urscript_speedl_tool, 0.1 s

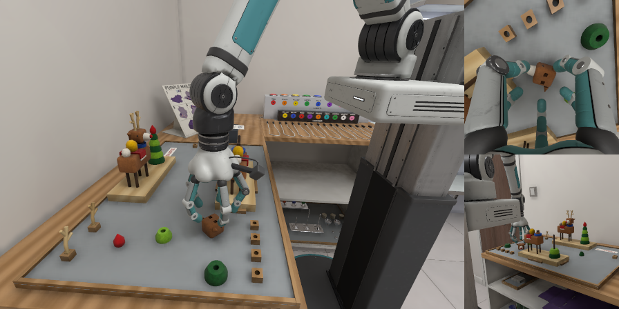R -32 301 401, 0 100 0, -100 0 -10, 70, tips 0 -43 147, 41 -14 147, 25 34 147, -25 35 147, -41 -13 147. Base. Camera 1249, 1 39 92, 100 -3 0

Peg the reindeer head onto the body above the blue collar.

speedl(in_tool([0.001, -0.002, 0.012, 0.00, 0.00, 0.00]), a=5)
rq_move(143)
set_thumb([0.000, 0.000, 0.000])
set_index([0.000, 0.000, 0.000])
set_middle([0.000, 0.000, 0.000])
set_ring([0.000, 0.000, 0.000])
set_little([0.000, 0.000, 0.000])
set_base([0.000, 0.000, 0.00])
